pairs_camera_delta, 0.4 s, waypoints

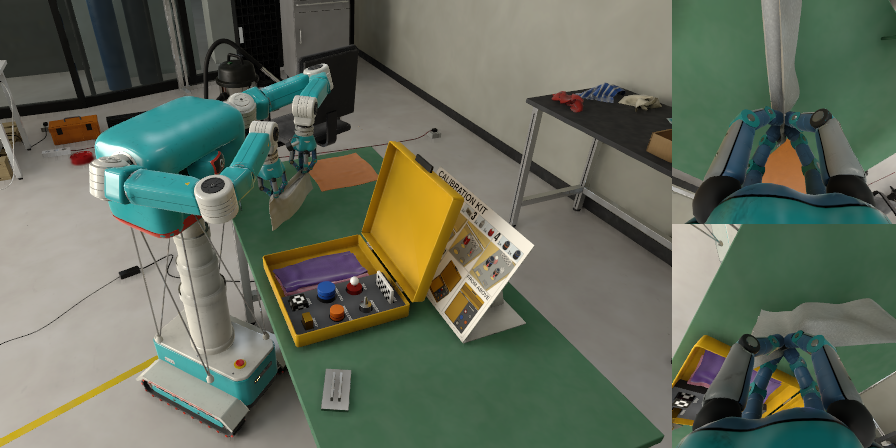R -189 -96 1568, 7 76 65, 96 -23 17, 2, tips 0 -9 122, 9 0 122, 0 7 121, -9 0 122. L -111 -180 1689, -6 89 46, -96 8 -28, 5, tips 0 8 120, 9 0 120, 0 -11 121, -7 0 120. Base. Camera 952, -1 -83 -56

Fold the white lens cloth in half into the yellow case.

R: position x=+0 y=+1 z=-2 rotation rx=+0.0 ry=+0.8 rz=+0.6 grip=-2 thumb thumb_x=+0 thumb_y=+16 thumb_z=-11 index index_x=-23 index_y=+0 index_z=-15 middle middle_x=+0 middle_y=-20 middle_z=-14 ring ring_x=+22 ring_y=+0 ring_z=-15 | L: position x=+2 y=+2 z=-3 rotation rx=+0.0 ry=+0.8 rz=+0.6 grip=-5 thumb thumb_x=+0 thumb_y=-10 thumb_z=-7 index index_x=-18 index_y=+0 index_z=-11 middle middle_x=+0 middle_y=+18 middle_z=-11 ring ring_x=+16 ring_y=+0 ring_z=-11
